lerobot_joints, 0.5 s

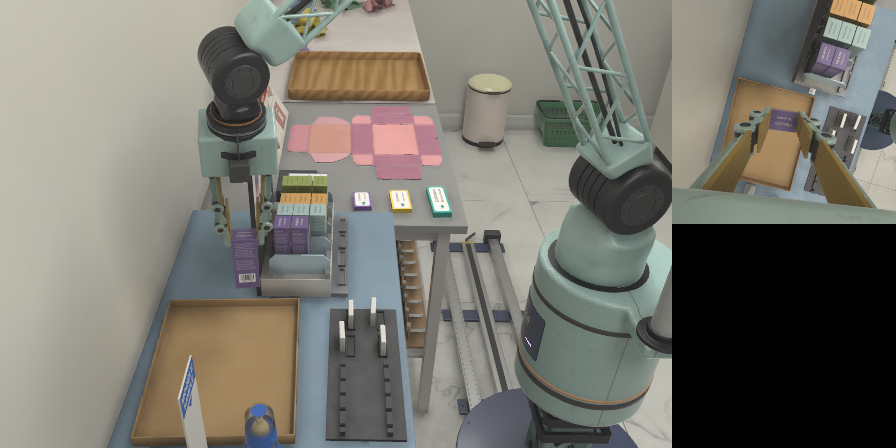R joints -15 25 105 -15 51 -74, 729 113 245, 6 -20 -98, -99 -15 -3, 44. Torso joints 63. Camera 556 1067 914, 1 -83 -56, -100 -1 0
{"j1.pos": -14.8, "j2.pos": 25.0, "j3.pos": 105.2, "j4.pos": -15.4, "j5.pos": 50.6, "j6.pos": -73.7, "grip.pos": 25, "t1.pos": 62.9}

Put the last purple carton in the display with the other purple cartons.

{"j1.pos": -6.8, "j2.pos": 20.0, "j3.pos": 108.1, "j4.pos": -7.6, "j5.pos": 62.0, "j6.pos": -30.5, "grip.pos": 23, "t1.pos": 62.9}
